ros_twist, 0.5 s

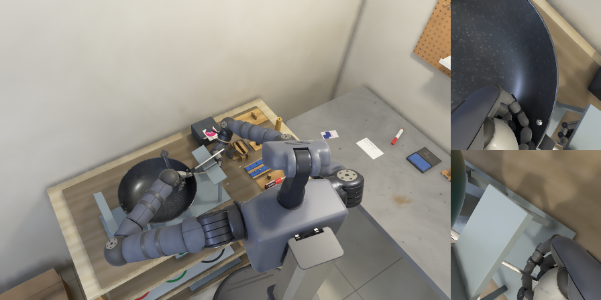R 500 85 96, -90 19 -39, 43 55 -72, 0, tips 17 42 105, 19 56 107, 7 45 63, -11 43 56, -22 42 51. L 472 211 166, 28 -81 -52, -36 -59 72, 0, tips 17 -36 106, 19 -54 108, 7 -44 65, -10 -41 58, -21 -41 53. Base. Camera -417 386 1478, 58 -22 -78, -33 -94 2

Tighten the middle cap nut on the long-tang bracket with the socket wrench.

right_twist: {linear: {x: 0.000, y: 0.000, z: 0.000}, angular: {x: 0.00, y: 0.00, z: 0.00}}
right_gripper: {position: 0.000}
right_thumb: {thumb_x: 0.000, thumb_y: 0.000, thumb_z: 0.000}
right_index: {index_x: 0.000, index_y: 0.000, index_z: 0.000}
right_middle: {middle_x: 0.000, middle_y: 0.000, middle_z: 0.000}
right_ring: {ring_x: 0.000, ring_y: 0.000, ring_z: 0.000}
right_little: {little_x: 0.000, little_y: 0.000, little_z: 0.000}
left_twist: {linear: {x: -0.002, y: 0.002, z: 0.000}, angular: {x: -0.09, y: 0.31, z: 0.18}}
left_gripper: {position: 0.000}
left_thumb: {thumb_x: -0.002, thumb_y: 0.004, thumb_z: 0.000}
left_index: {index_x: -0.001, index_y: -0.007, index_z: 0.005}
left_middle: {middle_x: 0.000, middle_y: 0.000, middle_z: 0.000}
left_ring: {ring_x: 0.000, ring_y: 0.000, ring_z: 0.000}
left_little: {little_x: 0.000, little_y: 0.000, little_z: 0.000}
cmd_vel: {linear: {x: 0.000, y: 0.000}, angular: {z: 0.000}}
